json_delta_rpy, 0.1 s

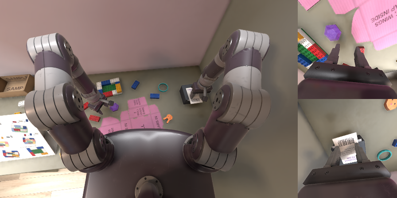R 405 -289 102, 0 0 -100, -6 100 0, 46. L 332 277 72, 0 0 -100, -90 44 0, 46. Base. Head 0 63. Camera 6 0 846, 45 0 -89, 0 -100 0

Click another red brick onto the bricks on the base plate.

{"left": {"position": {"x": -9.9, "y": 17.2, "z": -1.9}, "rotation": {"roll": 0.1, "pitch": 0.0, "yaw": 3.7}}}
